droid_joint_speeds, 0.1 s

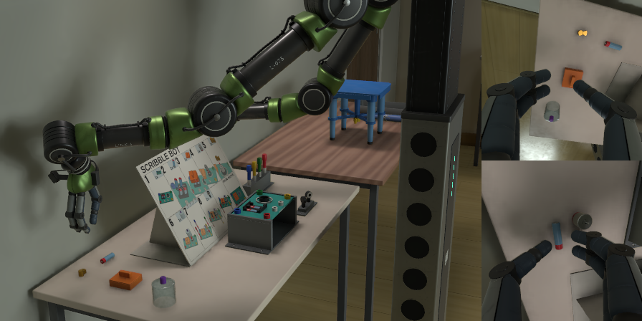R joints -11 24 61 -11 -57 -167, 626 -133 808, -18 -8 -98, -98 0 18, 26, tips 0 -22 145, 12 21 147, -12 21 147. L joints 39 46 44 35 -110 64, 588 549 935, 0 0 -100, 11 -99 0, 30, tips 0 24 145, 12 -23 147, -12 -23 147. Torso joints 694. Base. Camera -379 1702 1579, 41 -85 -32, -90 -43 -2

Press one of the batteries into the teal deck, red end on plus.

[0.04, -0.25, 0.25, 0.15, 0.39, -0.03, 0.87, 0.000, 0.000, 0.000, 0.000, 0.000, 0.000, 0.000, 0.000, 0.000, 0.00, 0.00, 0.01, 0.00, 0.00, 0.00, 0.76, 0.000, 0.000, 0.000, 0.000, 0.000, 0.000, 0.000, 0.000, 0.000, 0.000, 0.000, 0.000, 0.00]
